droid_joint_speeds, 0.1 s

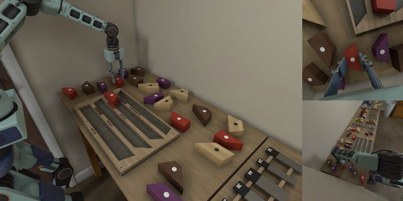R joints -44 57 -44 81 44 60 79, 588 185 45, 0 2 -100, -100 -3 0, 44. Torso joints 383. Base. Camera 216 -713 537, 46 68 -57, 82 -58 -3

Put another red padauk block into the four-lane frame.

[-0.01, -0.14, -0.04, 0.01, -0.10, 0.11, -0.05, 0.75, 0.000, 0.000, 0.000, 0.00]
